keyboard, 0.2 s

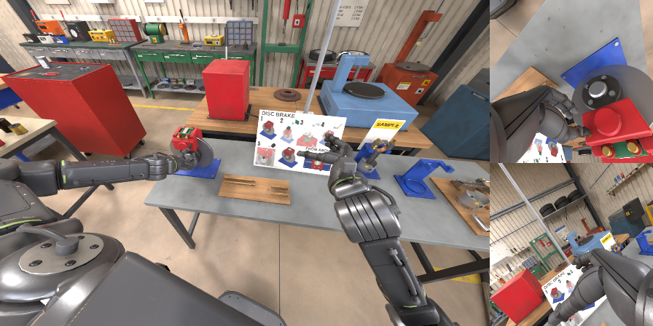R 178 265 318, -51 23 83, 84 -9 54, 81, tips 13 -10 103, 18 89 104, 3 90 105, -11 90 102, -24 88 86. L -234 472 513, 14 0 99, -34 -94 5, 19, tips 12 -23 104, 20 -55 105, 5 -55 105, -8 -34 55, -18 -33 50. Base. Camera 1458, 0 72 69, 100 0 0

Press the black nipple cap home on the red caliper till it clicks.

L> d1 w5
